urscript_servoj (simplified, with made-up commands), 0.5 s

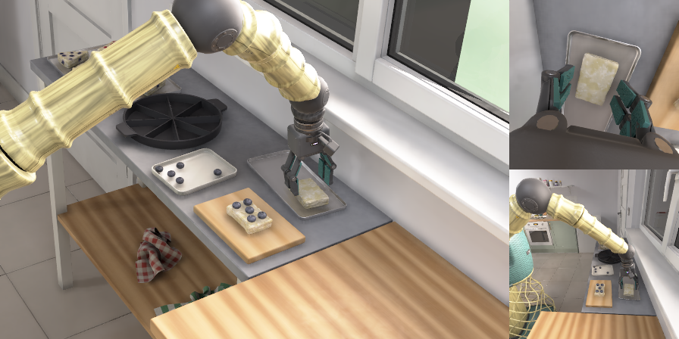R joints 127 21 14 84 -37 -42 -51, 881 -327 53, 12 -2 -99, -92 36 -12, 73. Torso joints 613. Base. Camera -396 -1335 1105, 62 57 -54, 70 -71 5
servoj([2.2169, 0.3721, 0.2508, 1.4713, -0.6452, -0.7409, -0.8905])
rq_move(88)
set_torso([0.613])
set_base([0.000, 0.000, 0.0000])

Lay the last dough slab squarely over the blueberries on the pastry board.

servoj([2.1741, 0.3821, 0.2807, 1.4104, -0.6125, -0.8297, -0.9321])
set_base([0.000, 0.000, 0.0002])
